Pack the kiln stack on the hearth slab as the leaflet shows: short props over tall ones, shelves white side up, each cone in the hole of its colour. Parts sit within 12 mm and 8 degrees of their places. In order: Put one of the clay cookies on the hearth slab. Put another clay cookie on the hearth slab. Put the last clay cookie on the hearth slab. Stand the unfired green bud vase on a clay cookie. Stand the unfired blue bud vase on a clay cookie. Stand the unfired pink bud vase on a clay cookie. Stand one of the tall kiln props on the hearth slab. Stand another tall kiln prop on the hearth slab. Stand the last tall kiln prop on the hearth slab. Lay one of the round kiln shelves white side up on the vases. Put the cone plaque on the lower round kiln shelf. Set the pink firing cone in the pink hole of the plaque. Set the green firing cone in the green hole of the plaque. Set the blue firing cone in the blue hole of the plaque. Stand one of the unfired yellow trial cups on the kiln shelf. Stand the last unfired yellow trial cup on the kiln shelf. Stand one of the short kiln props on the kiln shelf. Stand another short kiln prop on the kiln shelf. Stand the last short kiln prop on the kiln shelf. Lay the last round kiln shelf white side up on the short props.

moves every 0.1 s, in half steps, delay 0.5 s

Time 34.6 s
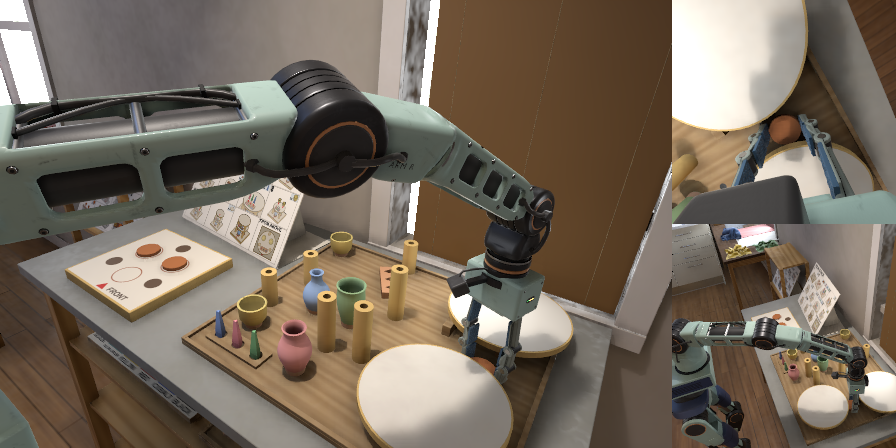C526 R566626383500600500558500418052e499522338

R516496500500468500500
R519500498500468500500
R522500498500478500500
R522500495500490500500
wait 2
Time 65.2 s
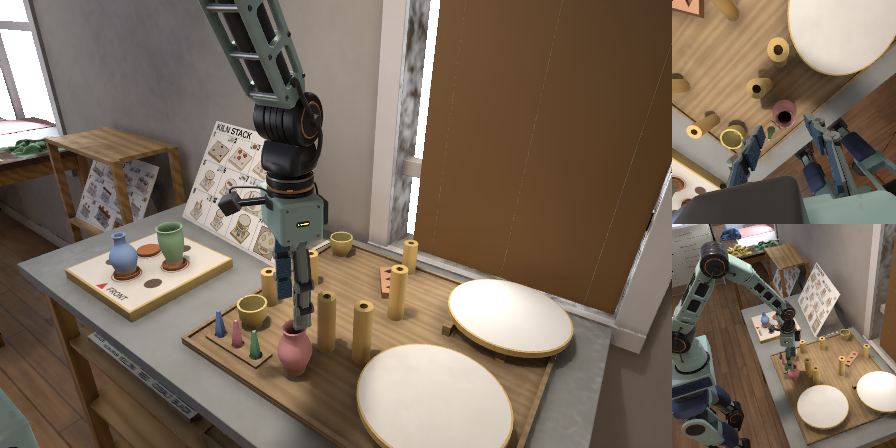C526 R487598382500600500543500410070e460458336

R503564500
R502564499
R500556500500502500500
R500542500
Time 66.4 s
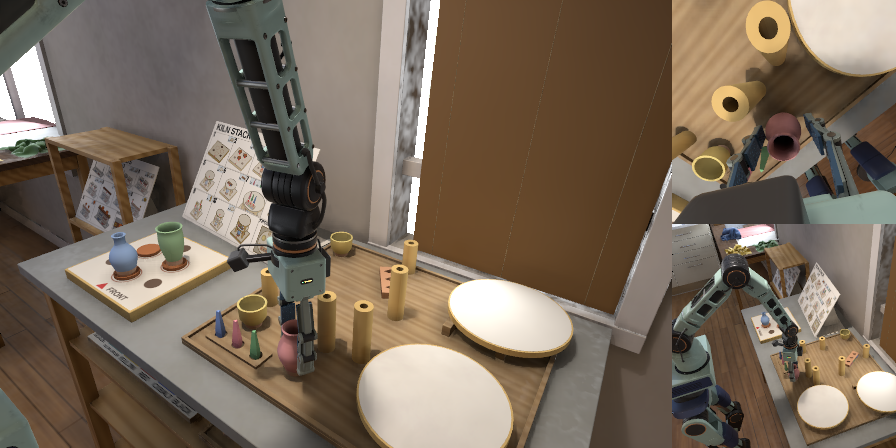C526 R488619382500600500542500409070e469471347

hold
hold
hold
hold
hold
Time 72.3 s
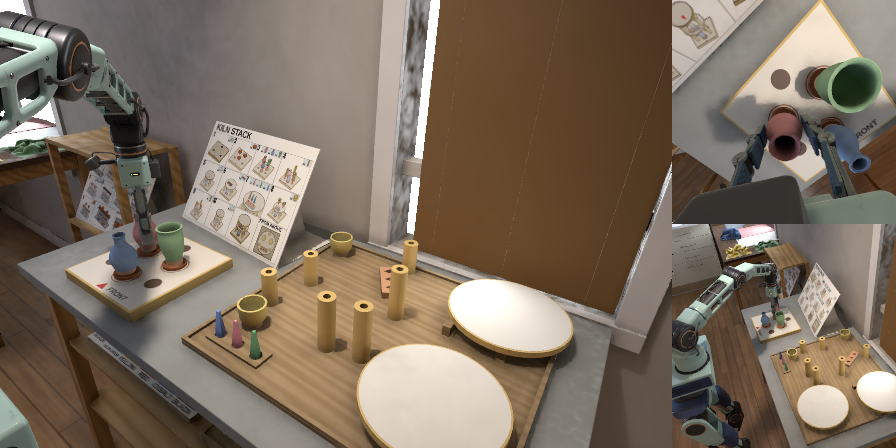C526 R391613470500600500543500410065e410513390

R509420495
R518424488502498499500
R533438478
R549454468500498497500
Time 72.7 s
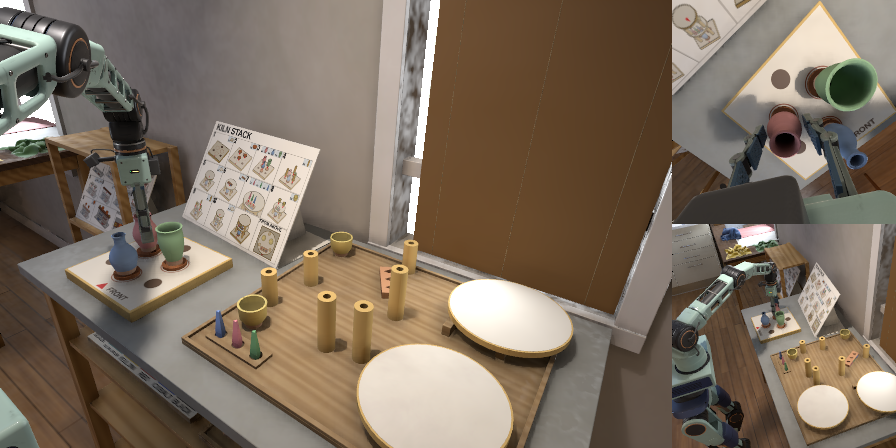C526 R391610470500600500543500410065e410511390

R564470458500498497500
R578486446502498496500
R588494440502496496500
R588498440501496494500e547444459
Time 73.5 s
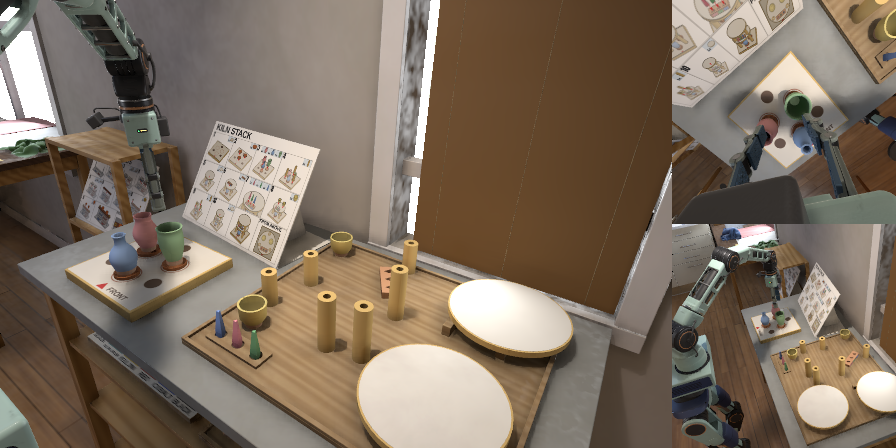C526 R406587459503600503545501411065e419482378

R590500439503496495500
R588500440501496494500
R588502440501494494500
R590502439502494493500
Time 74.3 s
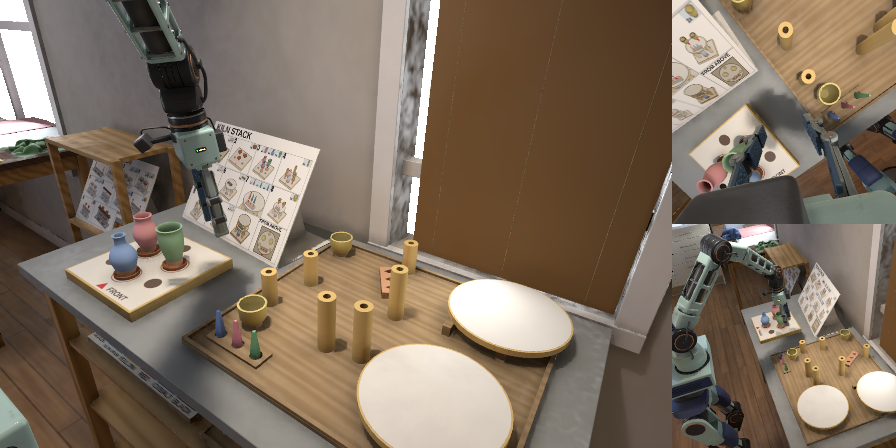C526 R446587432511599508551501414065e435462359

R585500440502498496500
R590500439502498496500
R585504443502498496500
R579506445502498496500
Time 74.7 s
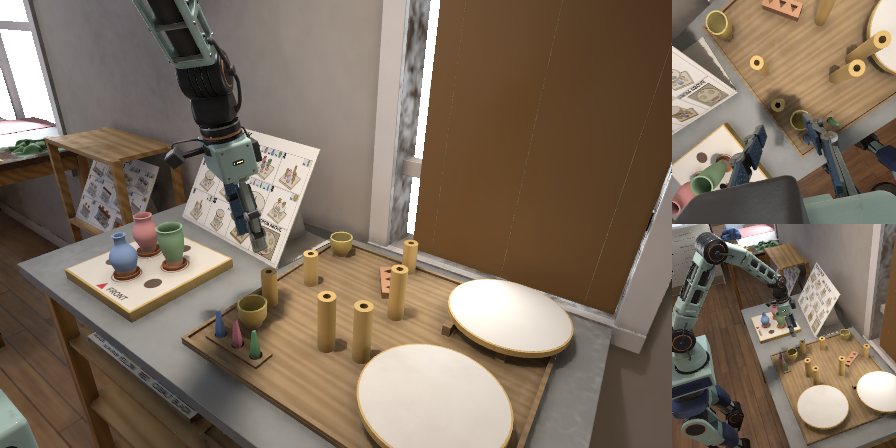C526 R466588419515598512555501416065e441457350

R561510458500498497500
R538516474
R518518488
R507512496
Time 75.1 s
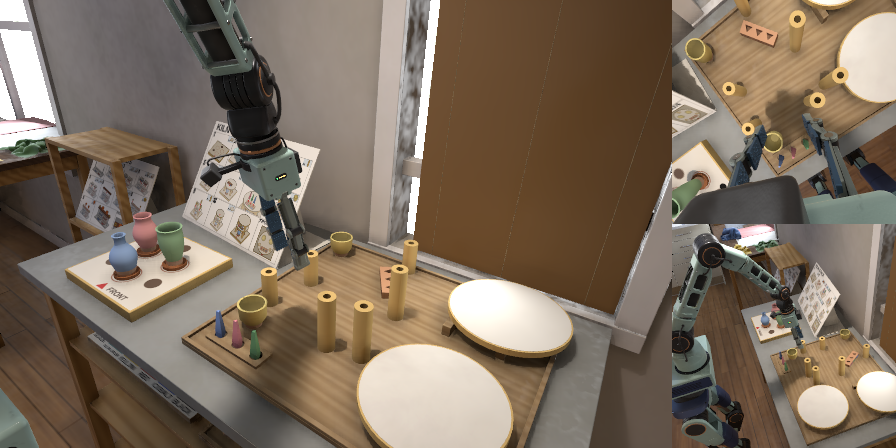C526 R485588405519597514557501418065e449455342

hold
hold
hold
R497518500502500499481
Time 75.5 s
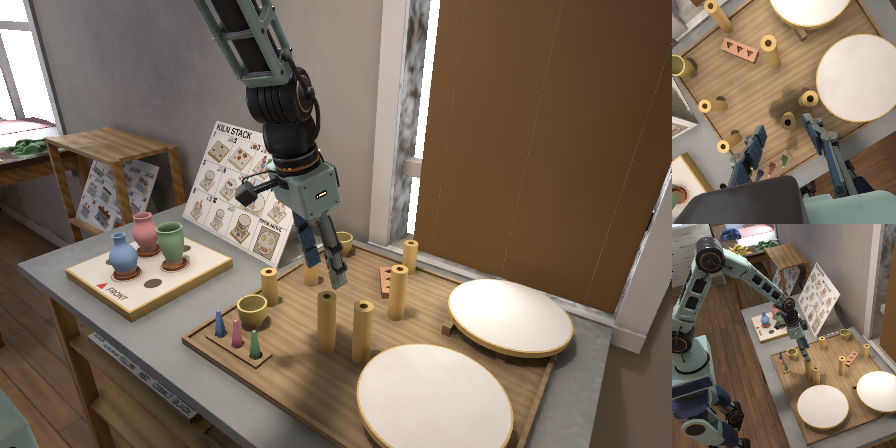C526 R499590396520597515558501419065e455456337

R497536500
R498550501
R500552503499500498500
R500544500
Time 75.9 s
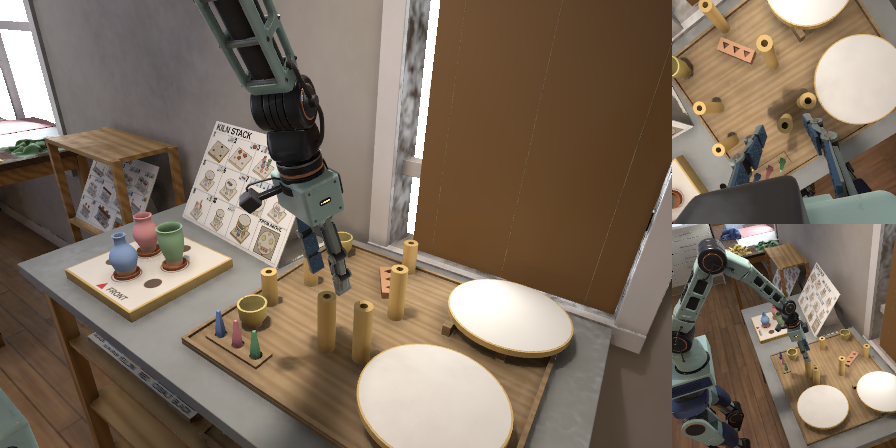C526 R500592396521597515558500418065e456456338

R500530500
R500516500
R500508500
hold
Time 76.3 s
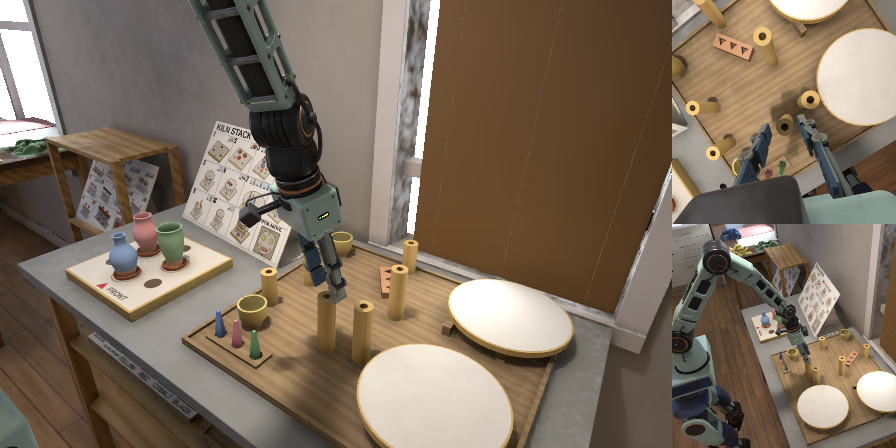C526 R499598396521597516558501418046e457459342

hold
hold
R500500500500500500474
hold
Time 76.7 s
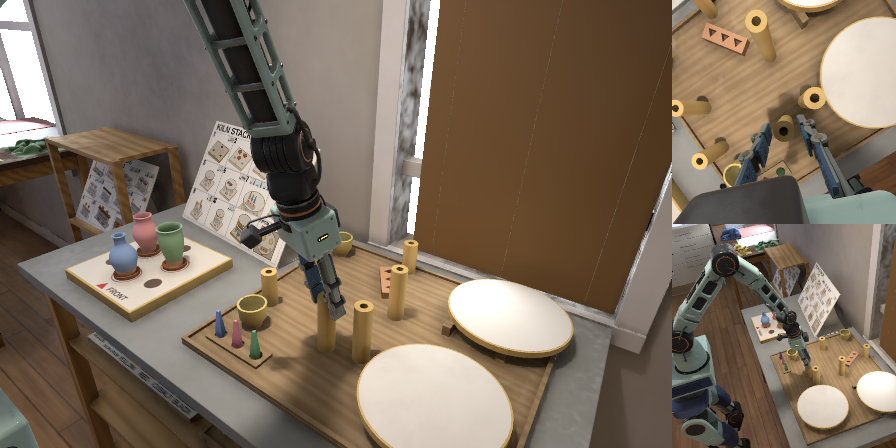C526 R499606396521597515558500418046e458464348

hold
hold
hold
hold
R500490500
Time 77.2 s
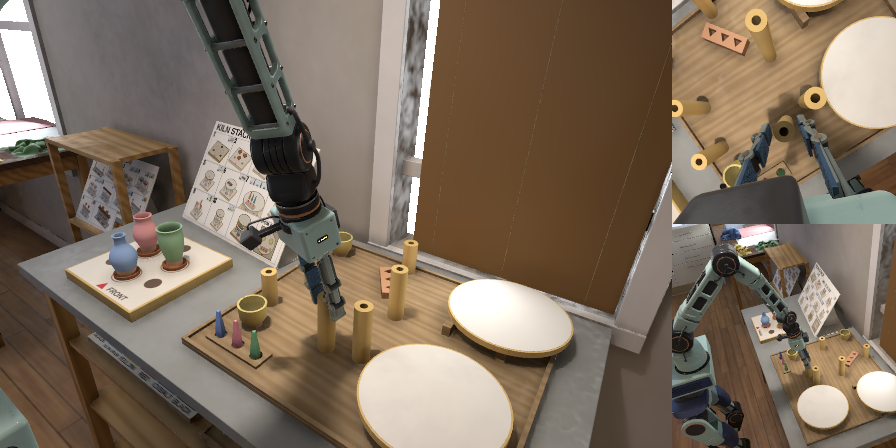C526 R499606396521596515558500418043e458464348

R498474501
R491454508
R480436517500498500500
R467432530
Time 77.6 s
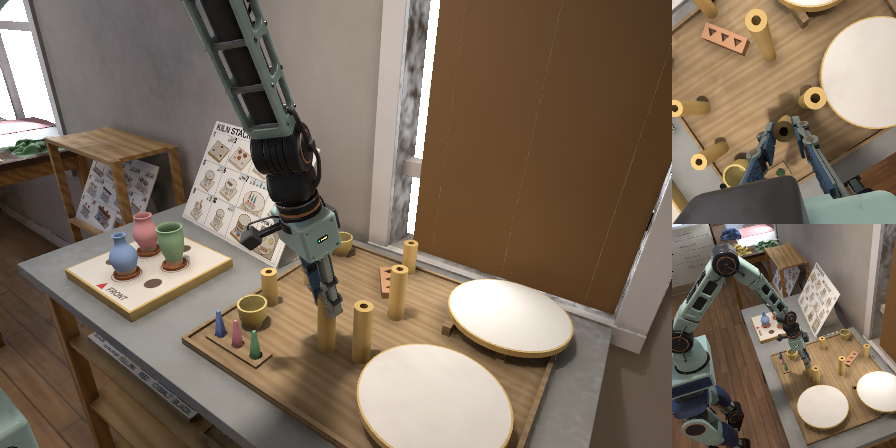C526 R499606396521596515558500418029e458464348

R455438540500498500500
R443450550
R433458560500498500500e467490504
R425466567500496500500e470496511
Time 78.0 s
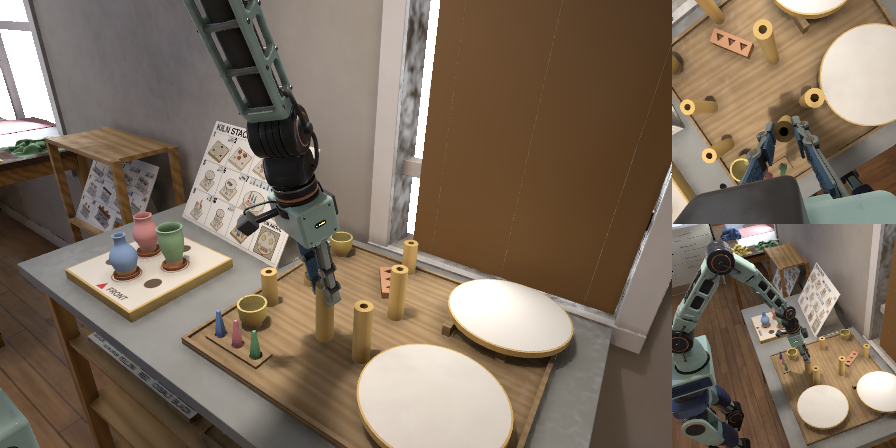C526 R498599397522596515558500419029e456461345

R422474569500496500500e468500521
R421480568501496502500e468504527
R422482569501494502500e469508528
R424482568e472510529
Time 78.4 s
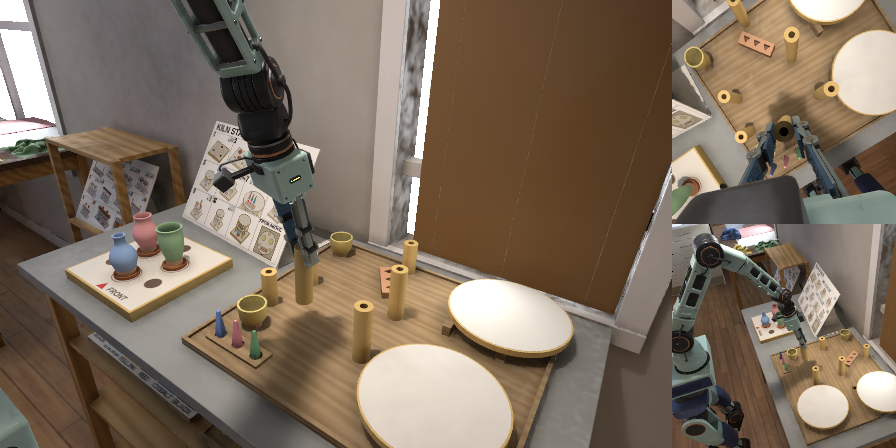C526 R487586406521596515559500419029e448455342

R421482570502496499500e471514531
R419484569502494499500
R421482568501494502500
R422482569501496502500
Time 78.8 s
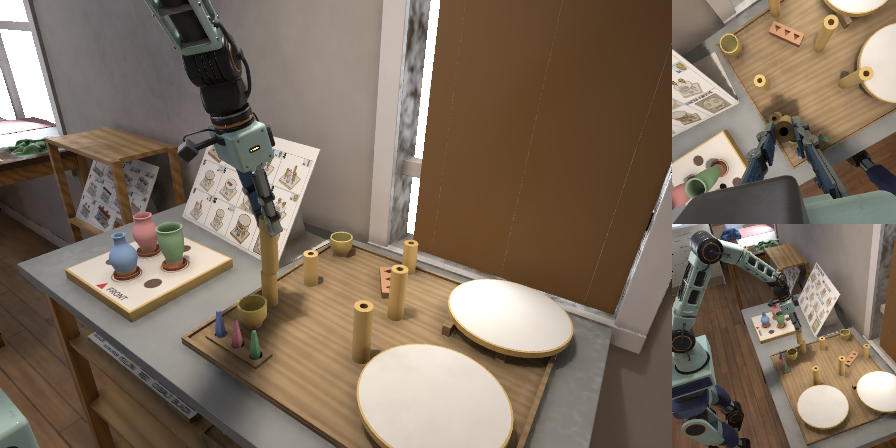C526 R470581422521597516562500421029e441455346

R421482570502496499500
R419482569502494499500
R419482569
R424488568501496502500
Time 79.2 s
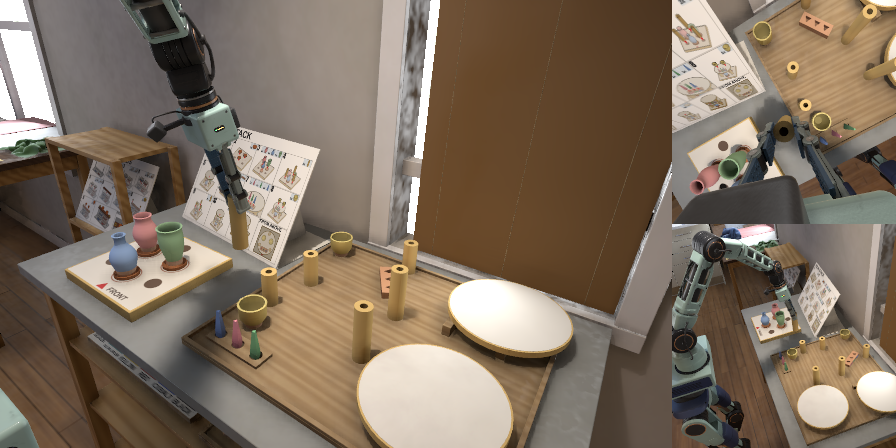C526 R452577437520597517565500424029e434458353

R430496563501494502500
R436508555
R441518548503498500500
R448534543502496499500
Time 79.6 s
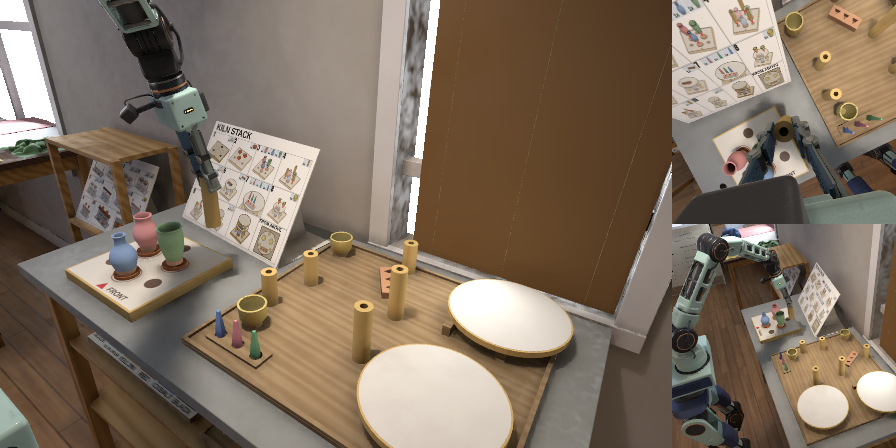C526 R434573452520597517567499426029e428463362

R458548537
R469562528503498500500
R478572521503498500500
R486572511
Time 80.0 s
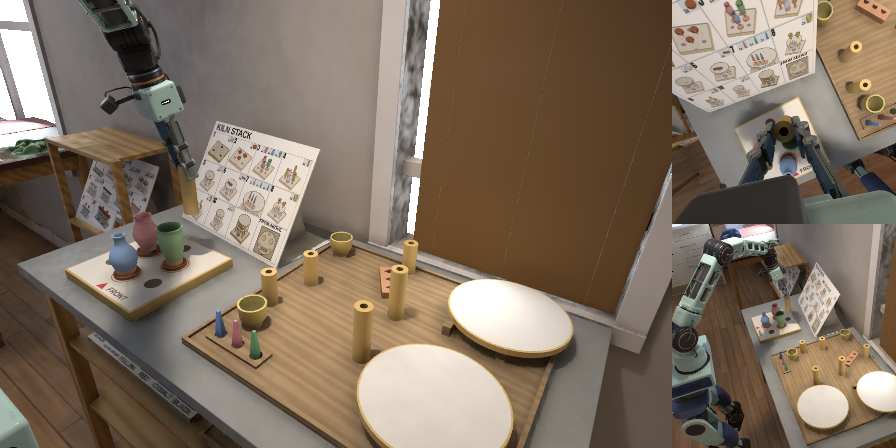C526 R419573466519597518569500428029e421473371

R492562506501498502500
R497542503
R500520500
hold
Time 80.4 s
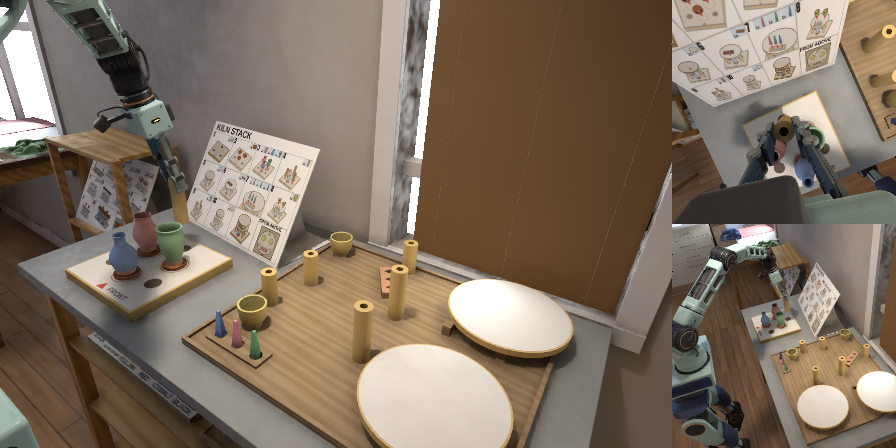C526 R410585473519596518570500429029e415484380

hold
hold
R499512498499500498500
R496524498
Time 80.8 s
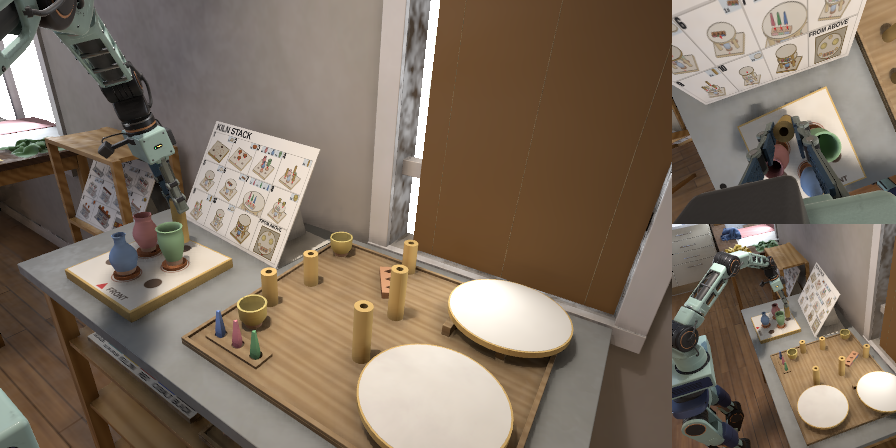C526 R409597475518596519571501430029e413492383

R496526498499500498500
R499518498e505512506
hold
hold
R500504500
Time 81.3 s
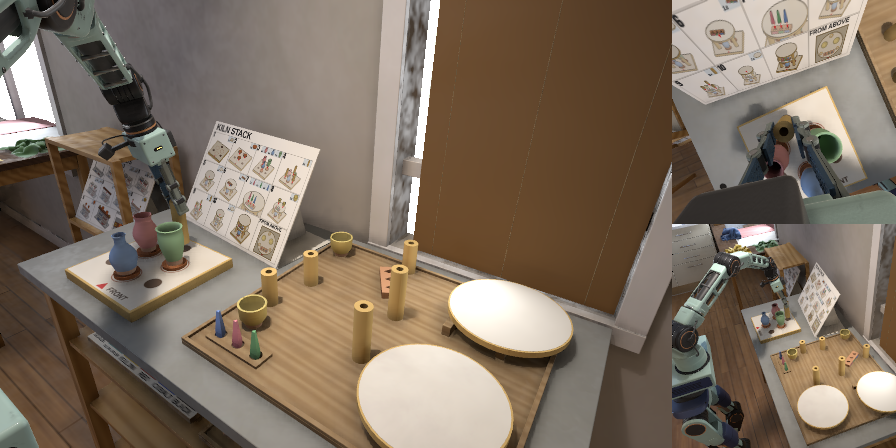C526 R409598474518597519571500430029e413493384

hold
R500500500
hold
hold
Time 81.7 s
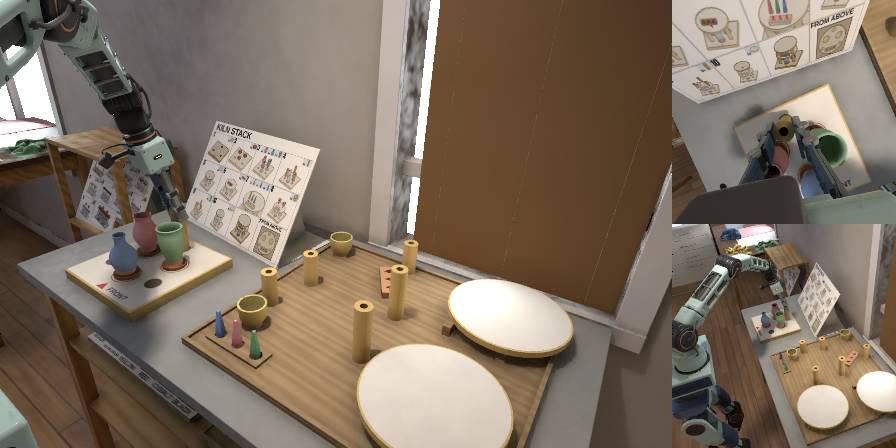C526 R408602474519596518571500430029e413496385

hold
R500500500500500500517
hold
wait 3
R500490500
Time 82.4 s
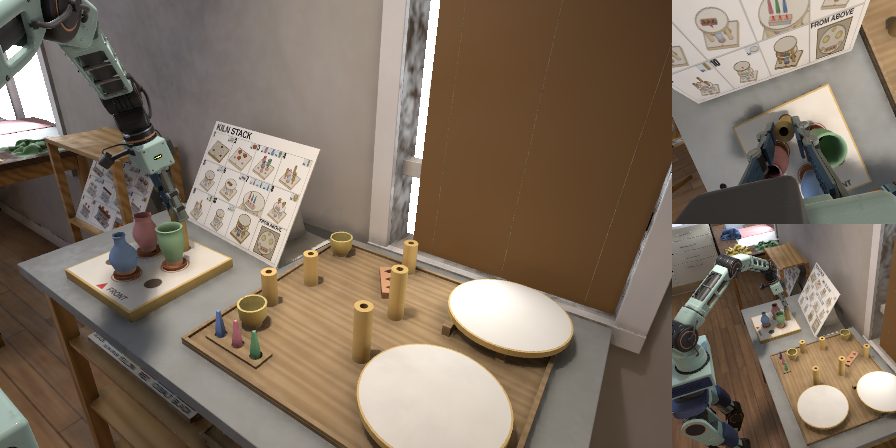C526 R408602474519596518571499430029e413495385

R500474500
R505456496
R512448490498500501500
R531450477
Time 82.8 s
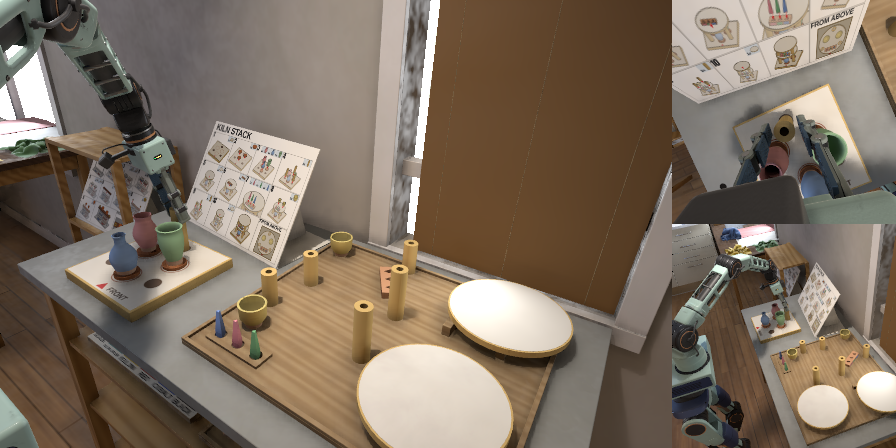C526 R408602474519596518571499430046e413495385

R551462461497500503500
R566478448495500504500
R577492442495500504500
R578498438495500504500
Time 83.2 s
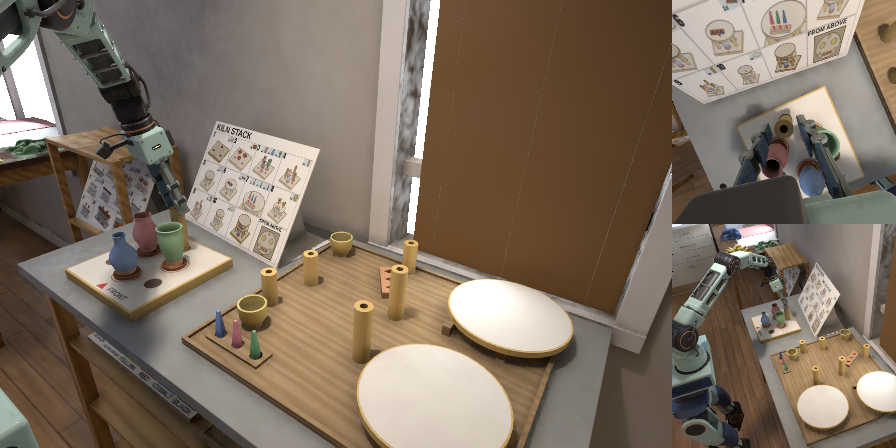C526 R409595474519596518571500430046e414492384

R580500437495500504500
R580500437495500504500
R580500437494500505500
R580500437494500505500e556478464
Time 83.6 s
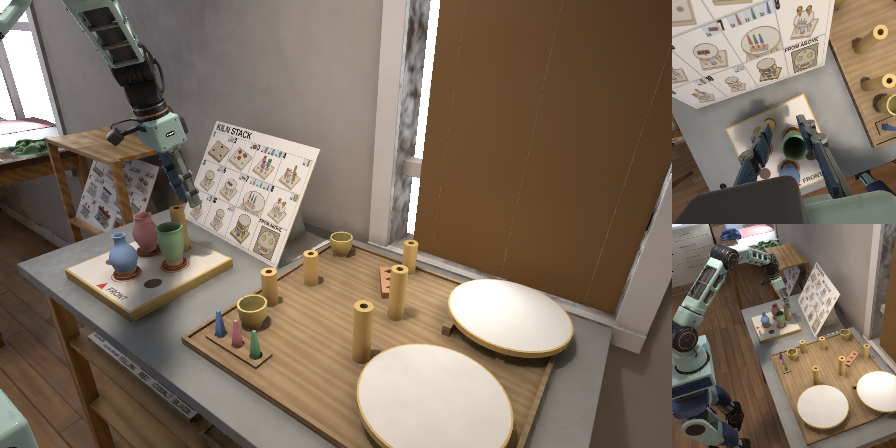C526 R421588464517597517571500430046e421480377

R582502435494502505500e556480464
R582502435494502505500e552482465
R580500437494500505500e548486463
R580500437494500505500e546490465
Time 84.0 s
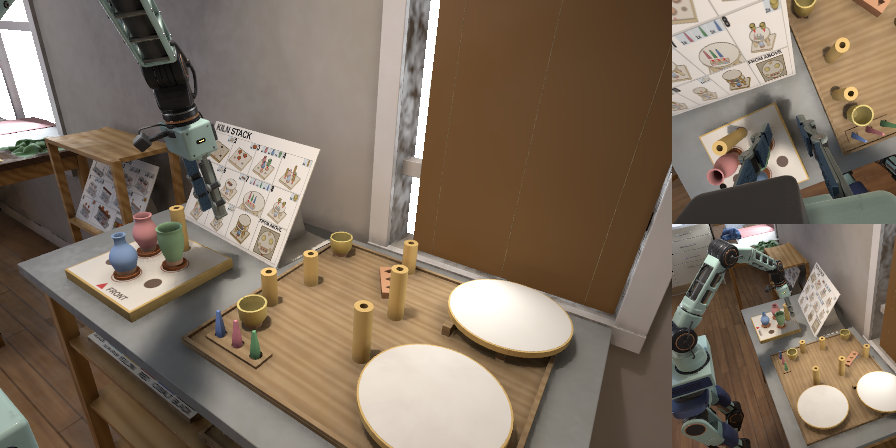C526 R439588450514598514572500430046e431471369

R582500435494500505500e548492463
R580500437494500505500
R580502437494500505500
R580502437494500505500
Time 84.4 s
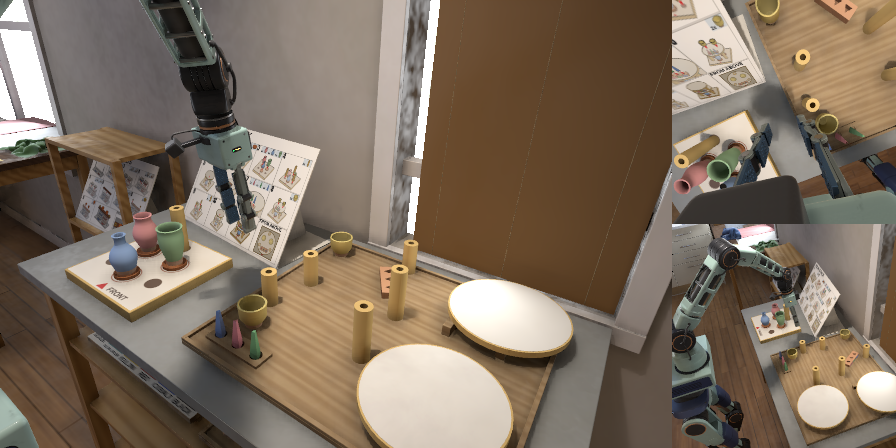C526 R457588436510599510571500430046e443466361

R582502435495500504500
R578500438495500504500
R578500438495500504500
R582502435495500504500
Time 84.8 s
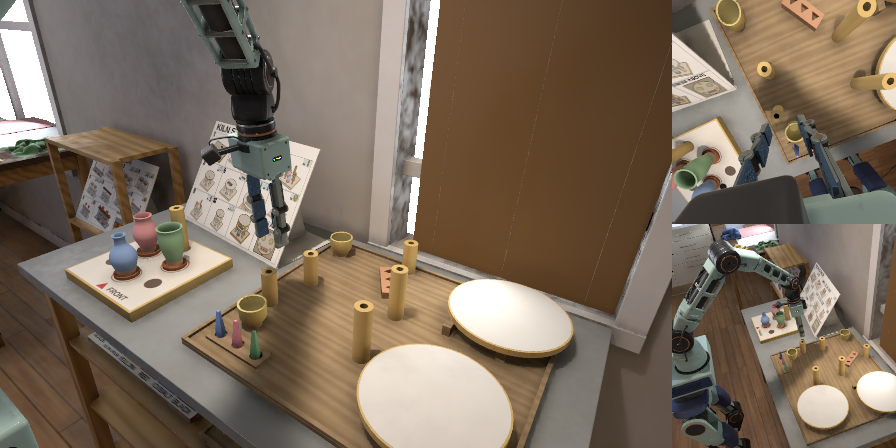C526 R475588422506600506571500430046e453464352

R578502438497500503500
R575504441497502503500
R568506447
R549514462497500500500
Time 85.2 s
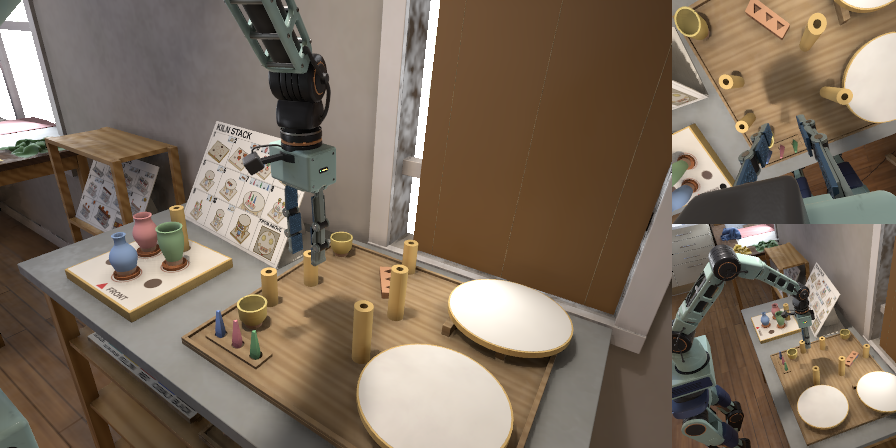C526 R493588408503600503572500430046e462464344

R528518480e522516492
R511516491e516512497
R505508496500500500500e506504501
hold
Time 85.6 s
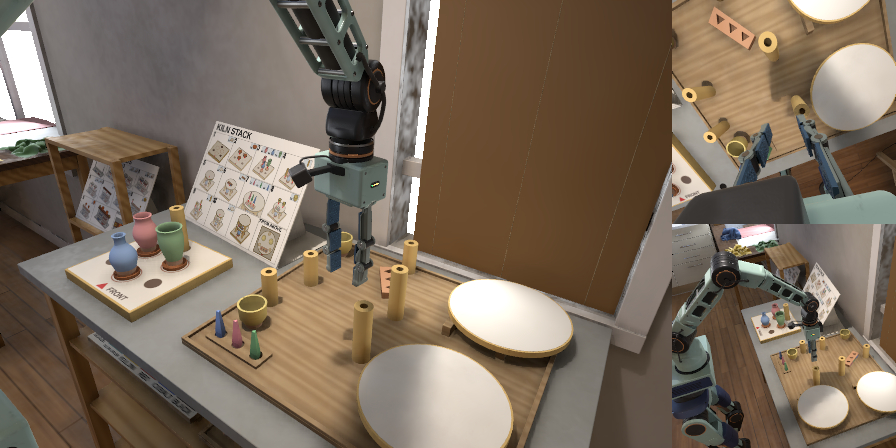C526 R510589394500600501571500430046e470465337

hold
hold
R498516501
R497532500
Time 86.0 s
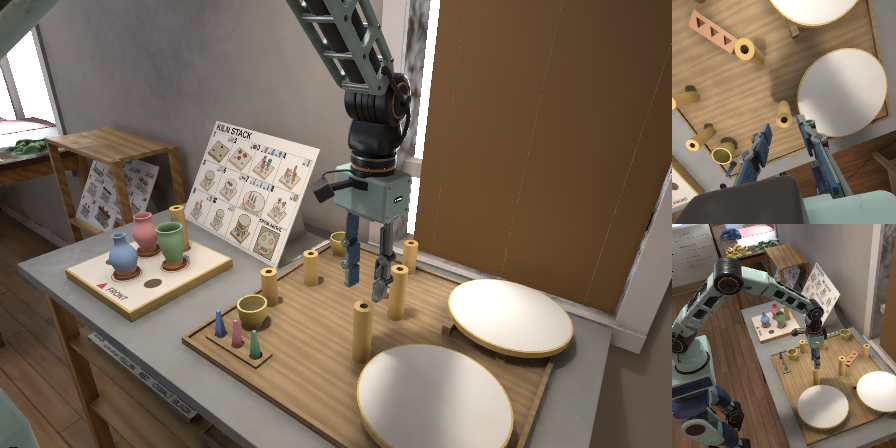C526 R515592390500600500571500430046e475468334

R499544498500502500500
R500548497
R500542500
R500530500
R500516500
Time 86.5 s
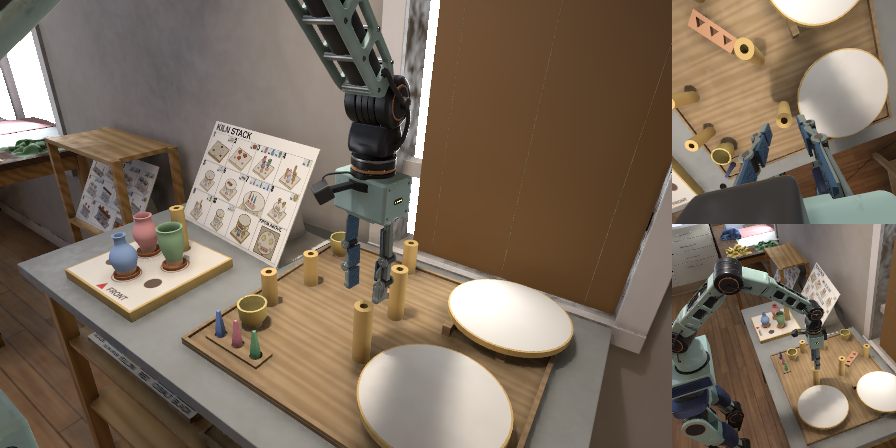C526 R515594390500600500571500430046e475469335

hold
R500502500
hold
hold
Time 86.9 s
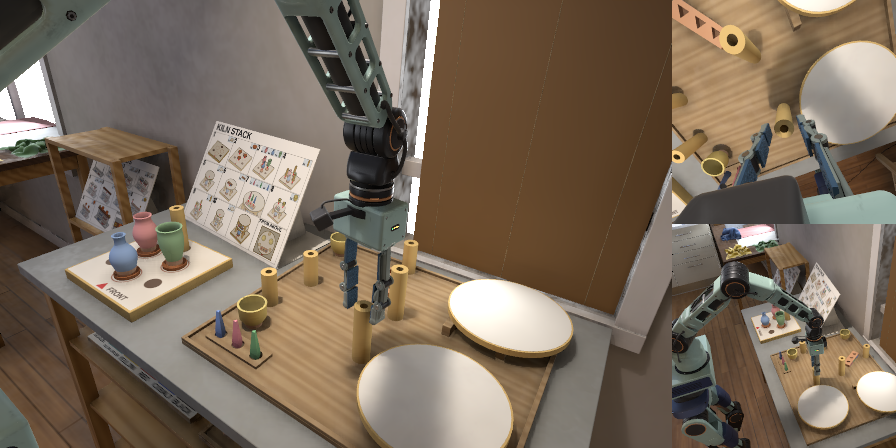C526 R515604390500600500571500429046e478474338

R500500500500500500474
hold
hold
hold
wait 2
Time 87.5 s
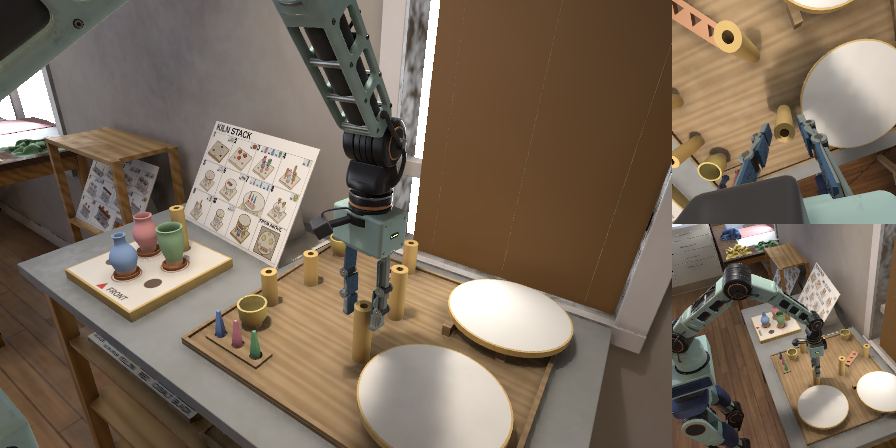C526 R515606390500600500571500429046e479475338

R497492503
R491480505
R473466512
R451458522
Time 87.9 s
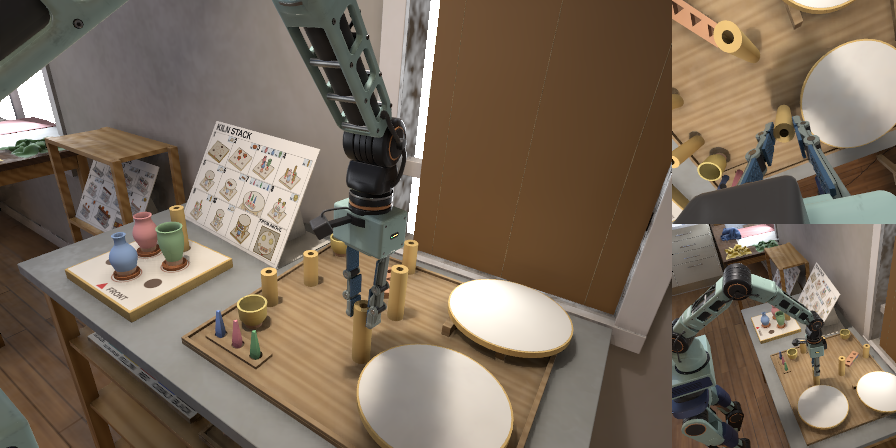C526 R515606390500600500571500429031e479475338

R433460535
R419466541
R413470543
R412474544
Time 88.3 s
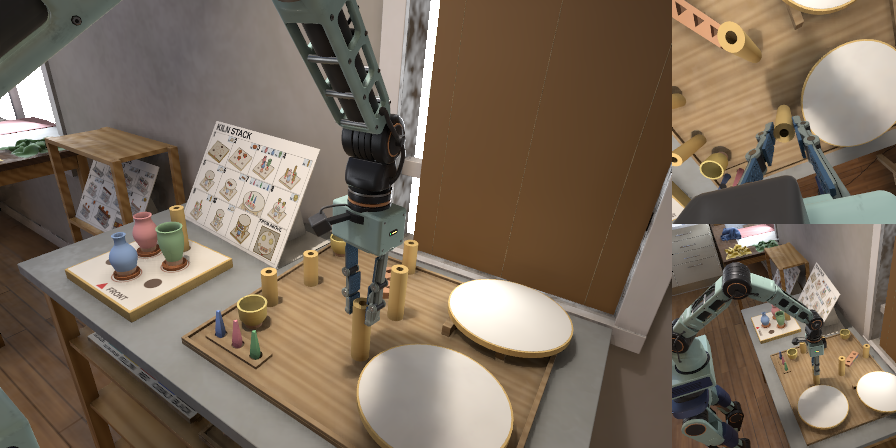C526 R514604390500600500571500429031e478473338

R411478543
R411480543e464488516
R410480545
R412480544
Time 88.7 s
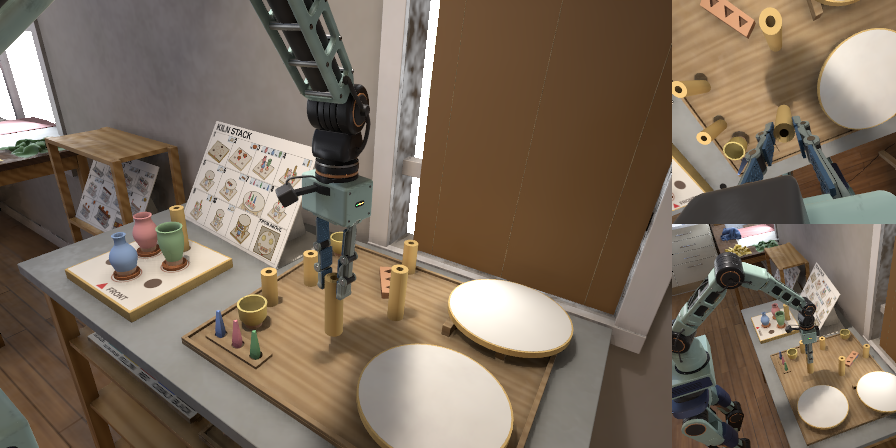C526 R500596397500600500571500429031e469466341

R409480544
R409478544
R410478545
R410480545
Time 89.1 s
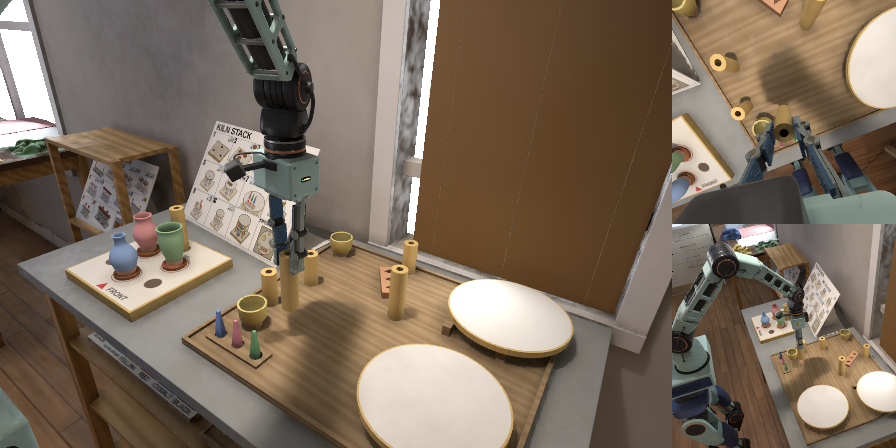C526 R480591407500600500571500429031e459462345

R411482543
R409480544
R409480544
R411480543e468512527
